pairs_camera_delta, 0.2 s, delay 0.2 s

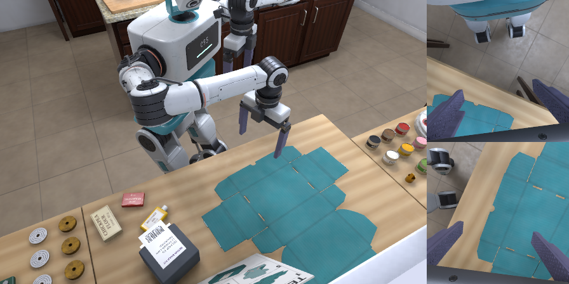R 145 -1 891, 0 66 75, 71 53 -47, 128. L 81 -215 950, 1 66 75, 52 -65 56, 128. Base. Camera 826, -1 -66 -75

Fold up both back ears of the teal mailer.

R: position x=-4 y=-1 z=-1 rotation rx=-0.1 ry=+0.4 rz=+0.0 | L: position x=-3 y=+0 z=-1 rotation rx=+0.0 ry=+0.2 rz=-0.2 | base forward=+16 left=-1 turn_left=-4.5
